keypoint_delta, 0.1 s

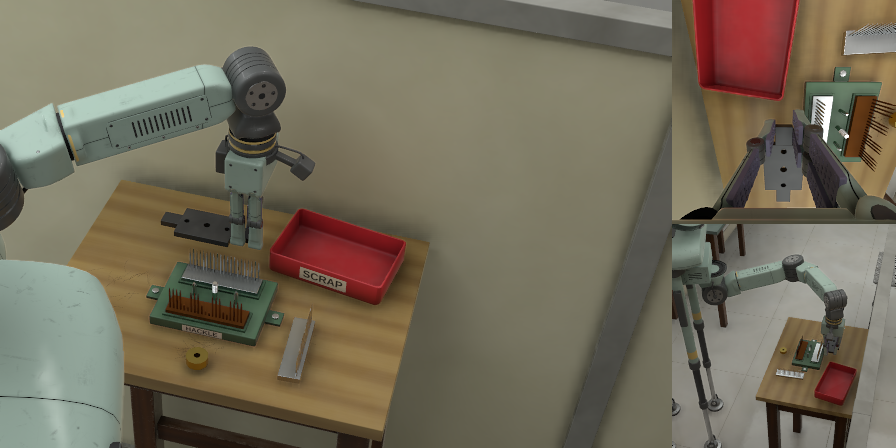R -51 990 1150, 0 100 -1, -23 -1 -97, 21. Base. Camera 1065, 5 65 76, 100 -7 0

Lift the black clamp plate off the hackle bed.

R497536516497500492502500513 B500500500
